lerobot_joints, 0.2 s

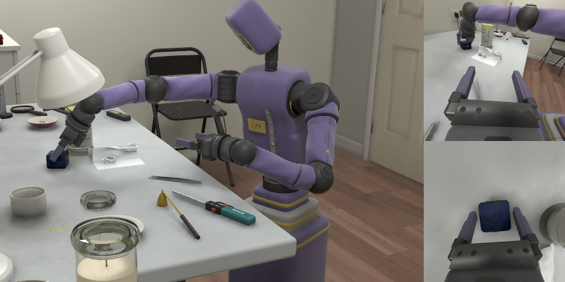R joints 105 39 -98 40 67 -66 -122, 568 -396 40, 37 -44 -82, -77 -64 0, 66. L joints 51 27 -34 103 114 -55 124, 400 -41 117, 0 -100 0, -100 0 0, 68. Torso joints 159. Camera 1569 1003 575, -74 -61 -28, -64 77 2
{"right_j1.pos": 104.9, "right_j2.pos": 39.3, "right_j3.pos": -97.8, "right_j4.pos": 40.2, "right_j5.pos": 67.1, "right_j6.pos": -65.8, "right_j7.pos": -122.3, "right_grip.pos": 97, "left_j1.pos": 50.6, "left_j2.pos": 26.9, "left_j3.pos": -33.6, "left_j4.pos": 102.5, "left_j5.pos": 114.1, "left_j6.pos": -54.6, "left_j7.pos": 123.6, "left_grip.pos": 100, "t1.pos": 158.6}

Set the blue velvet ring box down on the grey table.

{"right_j1.pos": 105.0, "right_j2.pos": 39.3, "right_j3.pos": -97.9, "right_j4.pos": 40.3, "right_j5.pos": 67.0, "right_j6.pos": -65.9, "right_j7.pos": -122.3, "right_grip.pos": 100, "left_j1.pos": 50.6, "left_j2.pos": 26.8, "left_j3.pos": -33.6, "left_j4.pos": 102.5, "left_j5.pos": 114.1, "left_j6.pos": -54.6, "left_j7.pos": 123.6, "left_grip.pos": 100, "t1.pos": 158.5}
